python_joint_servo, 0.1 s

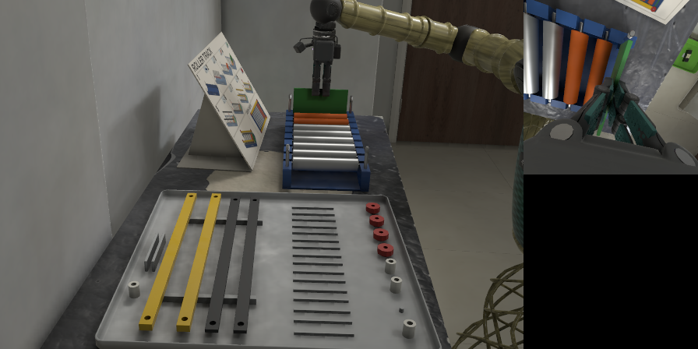R joints 146 96 48 113 -89 -104 23, 527 -622 881, 1 0 -100, -7 -100 0, 6. Torso joints 480. Base. Camera 720 989 1335, -1 -91 -41, -100 1 1
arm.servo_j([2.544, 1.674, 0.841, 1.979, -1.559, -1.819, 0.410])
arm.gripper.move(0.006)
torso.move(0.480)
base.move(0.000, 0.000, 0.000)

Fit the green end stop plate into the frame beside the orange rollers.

arm.servo_j([2.543, 1.670, 0.840, 1.982, -1.555, -1.817, 0.416])
arm.gripper.move(0.000)
